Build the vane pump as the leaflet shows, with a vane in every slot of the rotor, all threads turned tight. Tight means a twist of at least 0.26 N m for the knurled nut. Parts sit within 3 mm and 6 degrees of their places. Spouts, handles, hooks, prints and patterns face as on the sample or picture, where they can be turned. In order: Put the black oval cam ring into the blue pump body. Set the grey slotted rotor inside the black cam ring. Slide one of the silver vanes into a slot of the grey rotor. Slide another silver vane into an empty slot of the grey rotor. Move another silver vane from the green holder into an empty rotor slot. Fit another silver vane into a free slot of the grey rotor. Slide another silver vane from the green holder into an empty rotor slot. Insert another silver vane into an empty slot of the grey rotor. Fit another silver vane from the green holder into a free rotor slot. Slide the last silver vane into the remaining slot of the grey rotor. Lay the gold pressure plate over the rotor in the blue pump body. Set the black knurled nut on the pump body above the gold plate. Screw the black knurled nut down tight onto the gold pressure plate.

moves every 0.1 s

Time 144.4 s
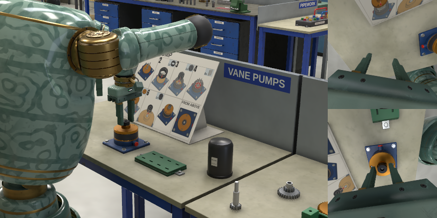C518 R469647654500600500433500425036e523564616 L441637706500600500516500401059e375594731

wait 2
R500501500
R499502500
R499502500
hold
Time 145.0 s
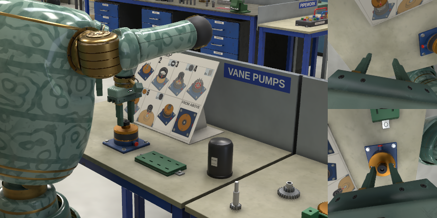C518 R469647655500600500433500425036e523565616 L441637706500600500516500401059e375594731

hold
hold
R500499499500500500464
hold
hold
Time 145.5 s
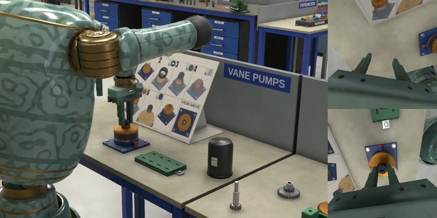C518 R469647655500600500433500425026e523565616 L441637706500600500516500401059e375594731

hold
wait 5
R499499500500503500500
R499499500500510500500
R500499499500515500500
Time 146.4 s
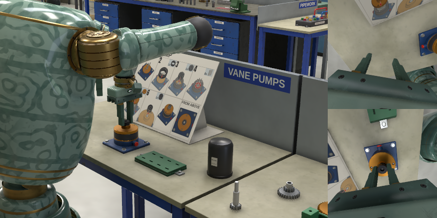C518 R469647655500600500427500432026e523565616 L441637706500600500516500401059e375594731

R500500499500514500500
R500500499500510500500
R499500499500507500500
R500499500500506500500
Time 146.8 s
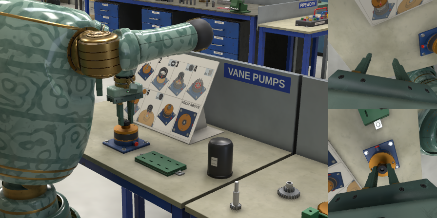C518 R469647655500600500419500442026e524567616 L441637706500600500516500401059e375594731

R500499500500505500500
R500499500500506500500
R500499500500506500500
R500499500501505500500
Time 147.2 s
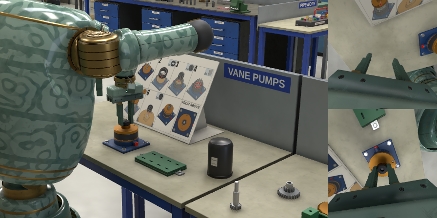C518 R469647655500600500414500448026e524567615 L441636706500600500516500401059e375594731

R500499500501505500500
R500499500500508500500
R500499500500512500500
R500499500500515500500
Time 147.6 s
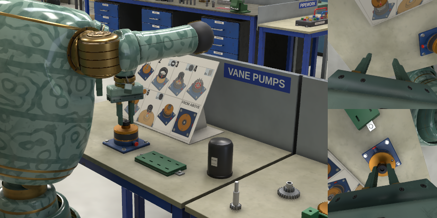C518 R469647655500600500408500460026e524568615 L441636706500600500516500401059e375594731

R500500500500514500500
R500500500500510500500
R500500500500507499500
R500500499500506499500
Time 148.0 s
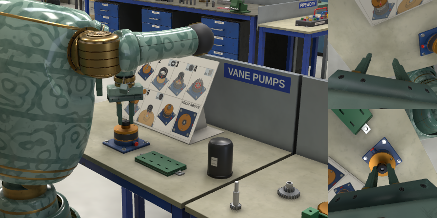C518 R469647655500600500404500473026e525570615 L441636706500600500516500401059e375594731

R500500499500505500500
R500500499500505500500
R499499500500506500500
R499499500500506500500
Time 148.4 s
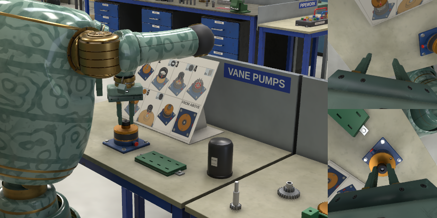C518 R469647655500600500402500481026e525570615 L441637706500600500516500401059e375594731

R499499500500506500500
R500499500501506500500
R500500499501506500500
R500500499500506500500
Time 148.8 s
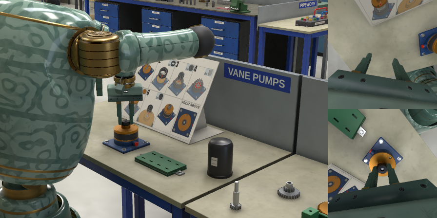C518 R469647655500600501401500488026e525571614 L441636706500600500516500401059e375594731

R500500499499505500500
R499500500500506500500
R499500500500510500500
R500499499500514500500
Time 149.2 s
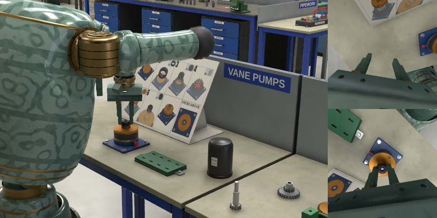C518 R469647655500600500400500500026e525572614 L441637706500600500516500401059e375594731

R500499499500516500500
R500499500500516500500
R500499500500512500500
R500499500500506500500
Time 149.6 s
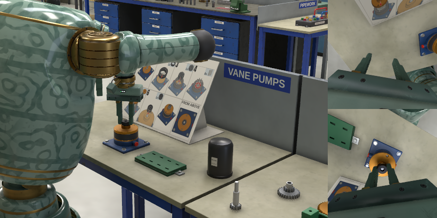C518 R469647655500600500402500519026e525574614 L441636706500600500516500401059e375594731

hold
hold
R500499500501508500500
R500500500501521500500
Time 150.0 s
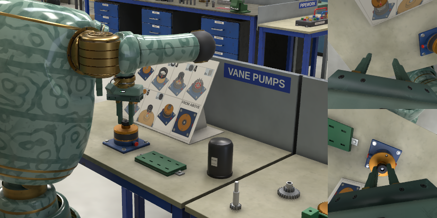C518 R469647655500600500404500528026e525574613 L441636706500600500516500401059e375594731

R500500499500531500500
R500500499500533500500
R500500499500531500500
R500500500500520500500
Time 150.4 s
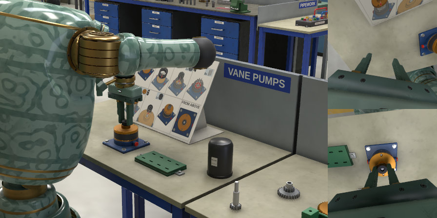C518 R469647655500600500425500567026e526579612 L441637706500600500516500401059e375594731

R500500500
hold
hold
R500500499500500500514e500504499
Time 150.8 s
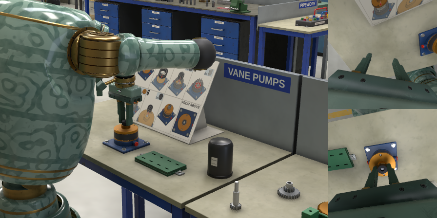C518 R469647655500600500427500569030e526580612 L441636706500600500516500401059e375594731

Re500504499
hold
R499499500
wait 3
R500500500500500500461
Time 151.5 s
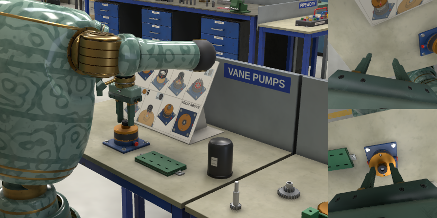C518 R469647655500600500427500569040e526580612 L441636706500600500516500401059e375594731

hold
hold
hold
R499500499500503500500
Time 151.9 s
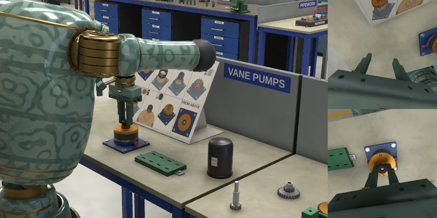C518 R469647655500600500427500569026e526580612 L441636706500600500516500401059e375594731

R499500499500508500500
R500500500500515500500
R500500500500522500500
R500500500500524500500
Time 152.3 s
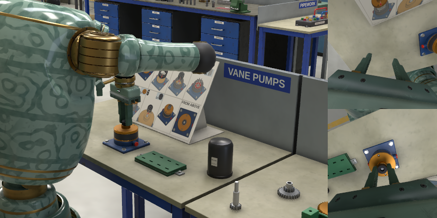C518 R469647655500600500443500582026e526582611 L441637706500600500516500401059e375594731

R499500499500520500500
R499500500500515500500
R500500500500513500500
R500500500500514500500
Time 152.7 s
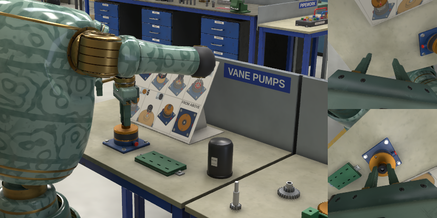C518 R469647655500600500464500593026e526585611 L441636706500600500516500401059e375594731

R500500500500514500500
R499500499500520500500
R499500499500530500500
R500500500500532500500
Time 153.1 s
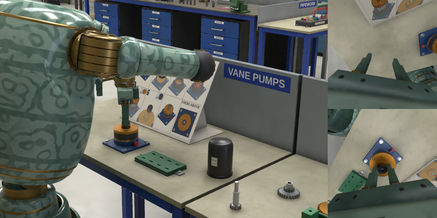C518 R469647655500600500495500600026e525588610 L441637706500600500516500401059e375594731

R500500500500524500500
R499500500500516500500
R500500500500513500500
R500500500500513500500
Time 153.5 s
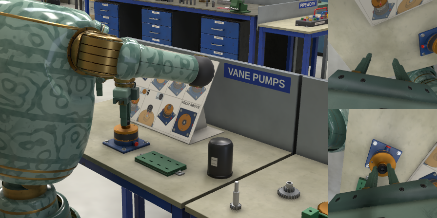C518 R469647655500600500523500597026e525591609 L441636706500600500516500401059e375594731

R500500499500514500500
R499500500500517500500
R499500500500522500500
R499500500500520500500
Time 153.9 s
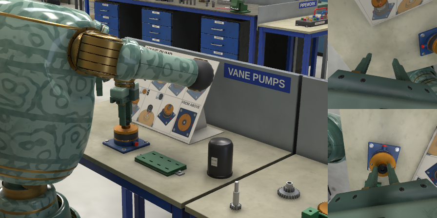C518 R469647655500600500548500588026e524594609 L441636706500600500516500401059e375594731

R500500499500510500500
R500500499500503500500
hold
hold
hold
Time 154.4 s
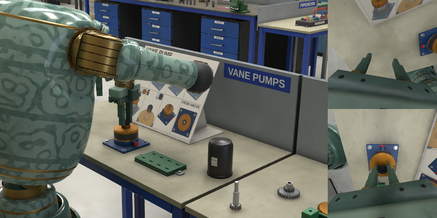C518 R469647655500600500555500583026e524595608 L441636706500600500516500401059e375594731

R500500499500500500511
hold
hold
hold
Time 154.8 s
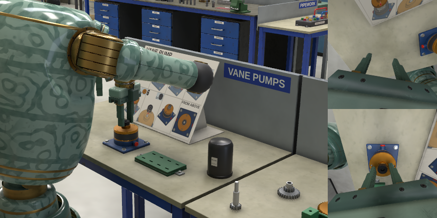C518 R469648655500600500555500583037e524595608 L441636706500600500516500401059e375594731

R499499500500496500500
R499499500500478500500
R498498500500458500500
R496498499501449500500
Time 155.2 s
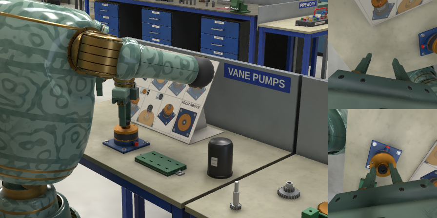C518 R469647655500600500516500599037e525592609 L441636706500600500516500401059e375594731

R494499498500447500500
R494499495500447500500
R495499493500447500500
R497499490500446500500
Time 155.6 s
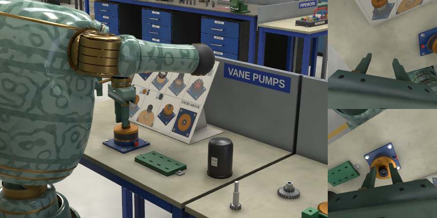C518 R466647652500600500441500580037e525584612 L441636706500600500516500401059e375594731

R500499489500447500500
R504500491500447500500
R506500493500450500476
R505499496500469500500
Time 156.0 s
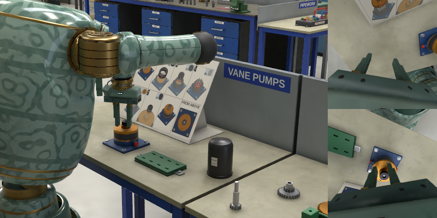C518 R468647649500600500402500519015e527575612 L441636706500600500516500401059e375594731

hold
hold
hold
R500500501
R500500503
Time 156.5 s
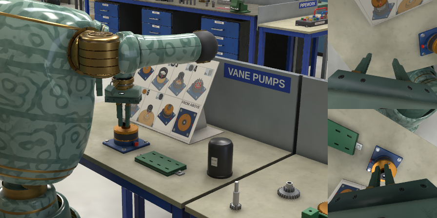C518 R468647649500600500401500516013e527574611 L441636706500600500516500401059e375594731

R500499504500501500500
R500499504500504500500
R500499505501507500500
R500499506501510500500
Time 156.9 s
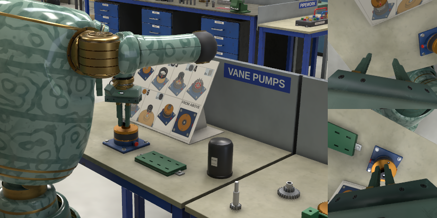C518 R468647649500600499402500521013e527575612 L441636705500600500516500401059e375594731

R499499507501514499500
R499499507502517499500
R500499508502519500500
R500499508502519500500
